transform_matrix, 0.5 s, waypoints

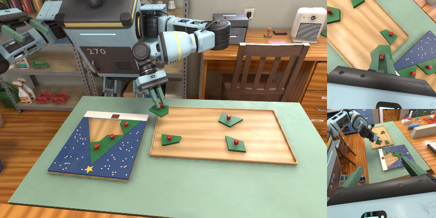R 412 -129 342, 15 85 -51, 99 -10 13, 110. L 460 323 91, 50 38 -78, 60 -80 0, 15. Base. Camera 1134 442 593, -78 -13 -61, -13 99 -4
right matrix: -0.059 0.986 0.154 0.412 0.523 -0.101 0.846 -0.129 0.850 0.130 -0.510 0.342; gripper: 0.110
left matrix: 0.620 0.603 0.502 0.460 0.471 -0.797 0.377 0.323 0.628 0.003 -0.778 0.091; gripper: 0.015
base: 0.000 0.000 0.000

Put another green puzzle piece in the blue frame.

right matrix: -0.060 0.986 0.154 0.412 0.522 -0.101 0.847 -0.129 0.851 0.131 -0.509 0.343
left matrix: 0.760 0.219 0.612 0.542 0.171 -0.976 0.136 0.151 0.627 0.001 -0.779 0.089; gripper: 0.000
